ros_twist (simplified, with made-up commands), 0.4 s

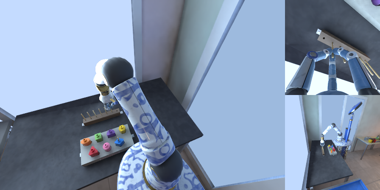R 553 96 114, 0 0 -100, 10 100 0, 1, tips 0 -8 146, 8 4 146, -7 3 147. Base. Camera 10 116 802, 59 -30 -75, -45 -89 0

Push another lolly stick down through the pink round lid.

twist: {linear: {x: 0.001, y: 0.000, z: 0.085}, angular: {x: 0.00, y: 0.00, z: 0.00}}
gripper: {position: 0.000}
thumb: {thumb_x: 0.000, thumb_y: 0.000, thumb_z: 0.000}
index: {index_x: 0.000, index_y: 0.000, index_z: 0.000}
middle: {middle_x: -0.001, middle_y: 0.003, middle_z: -0.002}
cmd_vel: {linear: {x: 0.000, y: 0.000}, angular: {z: 0.000}}
